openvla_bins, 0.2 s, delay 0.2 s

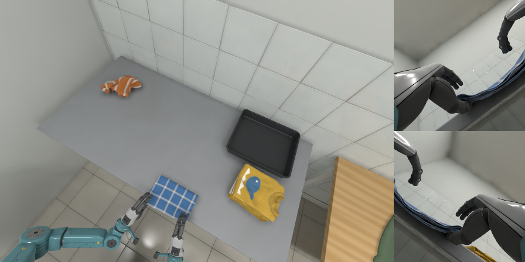R -65 388 791, 23 -73 65, 12 -64 -76, 45, tips 15 16 124, 21 76 125, 5 77 125. L -218 309 818, 60 -55 58, -20 60 77, 45, tips 15 -16 125, 21 -76 125, 4 -76 125. Base. Camera 1692, 7 -47 -88

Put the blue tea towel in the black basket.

128 129 129 128 128 128 87 128 130 128 128 126 128 127 126 128 128 129 130 128 128 128 83 128 125 128 128 131 128 128 131 128 128 128 128
